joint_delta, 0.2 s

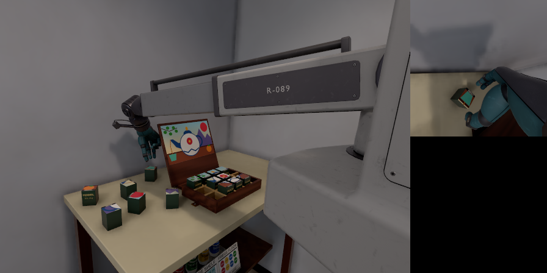R joints -28 82 284 -29 -75 54, 773 293 92, -25 -13 -96, 89 -43 -18, 65, tips 15 7 122, 24 88 123, 7 88 123, -9 32 78, -18 32 70. Torso joints 690. Base. Camera -142 427 390, 90 -38 -22, -38 -92 4

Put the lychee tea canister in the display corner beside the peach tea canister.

R507494501507508506499t500500500i500500500m500500500r500500500l500500501 B500500500
